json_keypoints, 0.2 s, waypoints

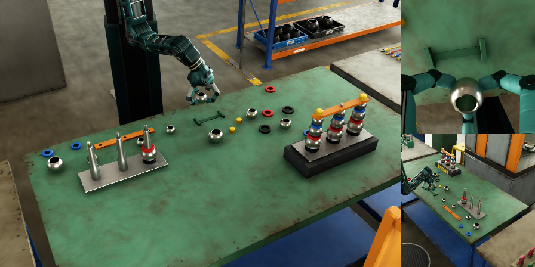R 363 243 887, 1 0 -100, -35 -94 0, 38, tips 0 -29 138, 23 13 135, -23 13 135. Base. Camera 1724 20 1806, -78 13 -62, 16 99 0
{"arm": {"points": [362.2, 242.9, 1006.8, 373.0, 270.1, 886.9, 352.7, 216.2, 886.7], "thumb": [0.0, -29.2, 137.8], "index": [22.6, 13.0, 135.4], "middle": [-22.6, 13.0, 135.3]}, "base": [0.0, 0.0, 0.000]}

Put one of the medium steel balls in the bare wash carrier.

{"arm": {"points": [407.8, 226.2, 1032.9, 418.0, 243.8, 912.7, 398.0, 206.1, 913.0], "thumb": [0.0, -24.7, 135.7], "index": [13.3, 8.1, 130.2], "middle": [-13.2, 8.0, 130.1]}}
